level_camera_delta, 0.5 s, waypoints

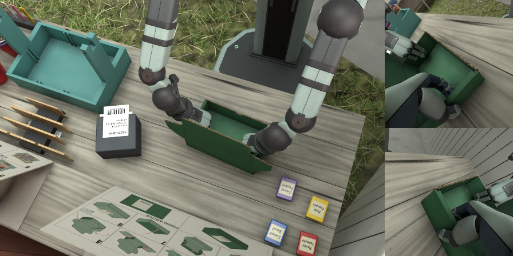R -94 1083 435, -17 99 3, 96 17 -21, 5, tips 13 27 104, 20 46 105, 6 43 104, -9 37 47. L 82 1078 345, 28 95 -13, 86 -31 -42, 19, tips 13 -23 103, 19 -55 104, 5 -55 103, -8 -34 54. Base. Camera 1111, -10 93 36, 99 10 0

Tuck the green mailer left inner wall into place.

R501500500500500500495t499519493i498491496m499495498r500500501 L498502502499500498488t500494500i501503501m500502501r500500496 B500500500
